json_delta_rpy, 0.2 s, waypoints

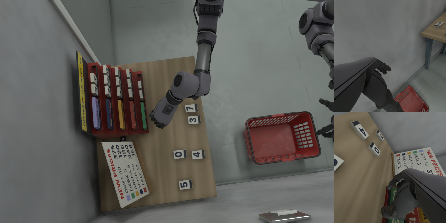R 382 -332 50, -4 -46 -89, 99 -13 2, 28, tips 15 16 124, 23 76 126, 5 43 74, -11 40 66, -27 38 59. L 334 258 187, -17 -8 -98, -98 -10 18, 96, tips 15 12 123, 26 -105 124, 5 -106 125, -16 -106 122, -40 -102 103. Base. Camera 590 -262 1101, -22 -3 -98, -13 99 0

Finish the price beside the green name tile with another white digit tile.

{"right": {"position": {"x": 49.9, "y": 29.2, "z": -0.8}, "rotation": {"roll": 18.2, "pitch": 1.8, "yaw": 1.0}, "thumb": {"thumb_x": -0.1, "thumb_y": -0.3, "thumb_z": 0.0}, "index": {"index_x": -0.4, "index_y": 0.1, "index_z": 0.0}, "middle": {"middle_x": 0.0, "middle_y": 0.0, "middle_z": -0.4}, "ring": {"ring_x": -0.1, "ring_y": 0.1, "ring_z": -0.1}, "little": {"little_x": -0.3, "little_y": -0.1, "little_z": 0.1}}, "left": {"position": {"x": 0.0, "y": -0.5, "z": -0.2}, "rotation": {"roll": -0.1, "pitch": 0.1, "yaw": 0.0}}}
